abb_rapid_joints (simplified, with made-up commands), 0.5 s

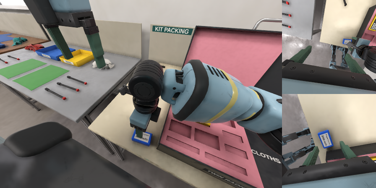R joints 121 -2 -81 100 91 -98 11, 369 96 94, 0 1 -100, 100 3 0, 69. L joints 22 134 41 114 140 -93 45, 366 276 321, 0 0 -100, 0 -100 0, 110. Torso joints 343. Base. Head 25 44. Camera 209 34 427, 65 30 -70, 42 -91 0
T_ROB_R: MoveAbsJ [121.0,-2.2,-81.5,100.5,90.8,-97.8,11.0], v10, fine, tool0;
T_ROB_R: g_MoveTo 69.4;
T_ROB_L: MoveAbsJ [22.2,133.6,41.3,113.8,139.9,-92.6,45.2], v10, fine, tool0;
T_ROB_L: g_MoveTo 110.0;
Set_torso [343.0];
Set_base [0.0,0.0,0.0];
Set_head [24.8,44.5];

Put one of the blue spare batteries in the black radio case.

T_ROB_R: MoveAbsJ [117.9,-3.1,-84.6,101.9,87.4,-95.5,8.3], v80, fine, tool0;
Set_base [0.0,-0.1,0.0];
